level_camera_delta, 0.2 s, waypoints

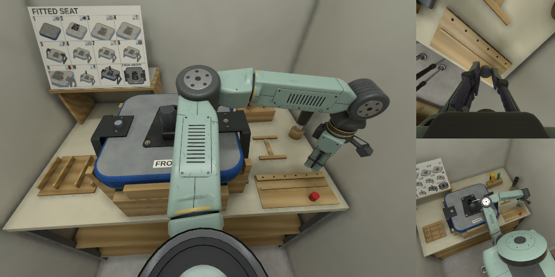R 353 460 323, 5 100 1, 74 -5 67, 23. Base. Head -4 47. Camera 1328, 0 73 68, 100 0 0

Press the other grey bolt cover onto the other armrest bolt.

R422440532499471500491 B500500500
